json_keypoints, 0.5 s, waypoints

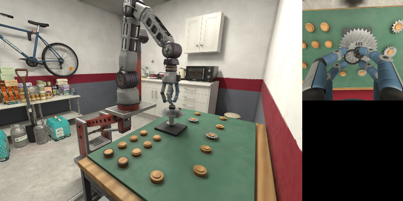R 647 -34 187, 0 -1 -100, 1 100 -1, 26, tips 19 -20 146, 18 22 146, -18 21 146, -18 -21 146. Camera 994 -657 359, -59 77 -24, 80 61 1
{"arm": {"points": [647.0, -32.9, 306.5, 647.3, -57.1, 186.8, 647.6, -11.0, 186.3], "thumb": [18.6, -20.3, 146.4], "index": [18.4, 21.8, 145.9], "middle": [-18.4, 21.4, 146.4], "ring": [-18.4, -20.5, 146.0]}}

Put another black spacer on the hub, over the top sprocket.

{"arm": {"points": [652.8, -15.0, 298.3, 653.4, -37.1, 178.3, 653.7, 7.1, 178.3], "thumb": [18.5, -19.8, 146.6], "index": [18.4, 20.3, 146.3], "middle": [-18.4, 19.4, 145.4], "ring": [-18.4, -19.1, 146.5]}}
